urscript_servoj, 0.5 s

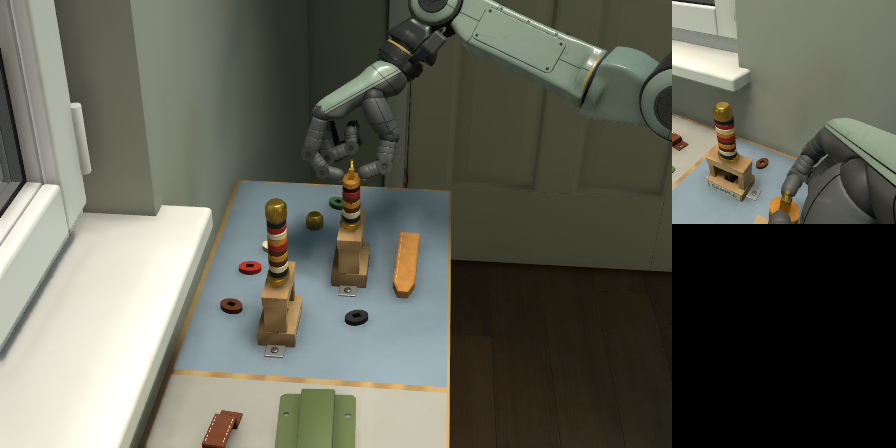R joints 6 1 103 39 -83 -18, 512 122 146, -23 42 -88, 91 42 -4, 9, tips 23 35 129, 24 72 131, 8 54 75, -13 51 67. Torso joints 772. Camera 33 1152 813, 37 -76 -54, -90 -43 0
servoj([0.1095, 0.0089, 1.7959, 0.6809, -1.4483, -0.3210])
rq_move(236)
set_thumb([0.023, 0.035, 0.129])
set_index([0.024, 0.072, 0.131])
set_middle([0.008, 0.054, 0.075])
set_ring([-0.013, 0.051, 0.067])
set_torso([0.772])

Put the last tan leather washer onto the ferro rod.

servoj([0.1092, 0.0056, 1.7817, 0.6811, -1.4319, -0.3321])
rq_move(233)
set_thumb([0.023, 0.034, 0.130])
set_index([0.024, 0.073, 0.131])
set_middle([0.008, 0.053, 0.076])
set_ring([-0.013, 0.051, 0.068])
